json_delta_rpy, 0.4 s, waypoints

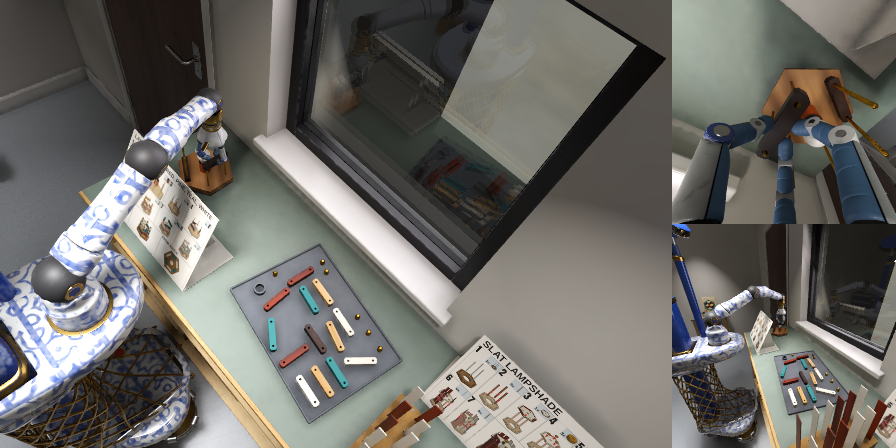R 637 211 146, 0 0 -100, -4 100 0, 21, tips 0 -22 146, 13 11 145, -14 10 144. Base. Camera 61 -696 1423, 47 30 -83, 71 -69 15

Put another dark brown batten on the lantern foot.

{"arm": {"position": {"x": 1.0, "y": -0.3, "z": -73.4}, "rotation": {"roll": 0.1, "pitch": -0.1, "yaw": -0.5}, "grip": 0.05, "thumb": {"thumb_x": 0.0, "thumb_y": 5.4, "thumb_z": -1.6}, "index": {"index_x": -1.6, "index_y": -3.6, "index_z": -1.3}, "middle": {"middle_x": 0.8, "middle_y": -4.1, "middle_z": -1.0}}, "base": {"forward": 0.0, "left": 0.4, "turn_left": 0.0}}
